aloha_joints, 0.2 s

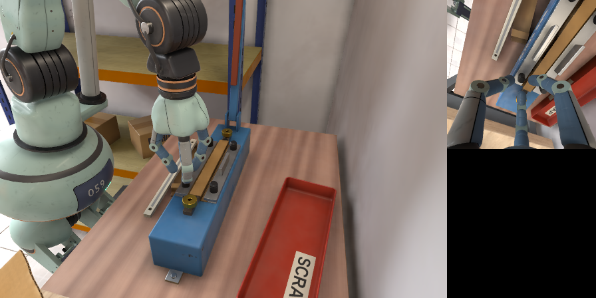R joints 15 4 119 5 47 -21, 357 -94 125, 0 2 -100, 100 6 0, 27, tips 0 -22 147, 19 11 147, -19 11 147. Torso joints 208. Base. Camera 570 -490 453, -28 79 -54, 94 33 1
[0.264, 0.075, 2.077, 0.084, 0.828, -0.374, 0.19, 0.000, -0.022, 0.147, 0.019, 0.011, 0.147, -0.019, 0.011, 0.147, 0.208, 0.000, 0.000, 0.000]

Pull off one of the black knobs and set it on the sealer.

[0.258, 0.103, 2.106, 0.077, 0.760, -0.367, 0.19, 0.000, -0.022, 0.147, 0.019, 0.011, 0.147, -0.019, 0.011, 0.147, 0.208, 0.000, 0.000, 0.000]
